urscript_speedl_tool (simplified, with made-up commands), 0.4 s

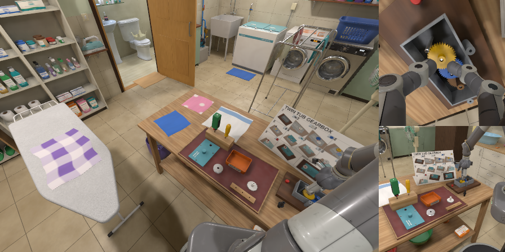R 621 780 310, -1 100 -1, 97 2 24, 15, tips 0 -20 176, 30 125 157, 0 18 178, -30 122 159. Base. Camera 1680, 0 72 70, 100 0 0

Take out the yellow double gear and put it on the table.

speedl(in_tool([0.003, -0.001, 0.033, -0.02, 0.01, 0.01]), a=5)
rq_move(229)
set_thumb([0.000, 0.000, 0.000])
set_index([0.000, 0.000, 0.000])
set_middle([0.000, 0.000, 0.000])
set_ring([0.000, 0.000, 0.000])
set_base([0.000, 0.000, 0.000])
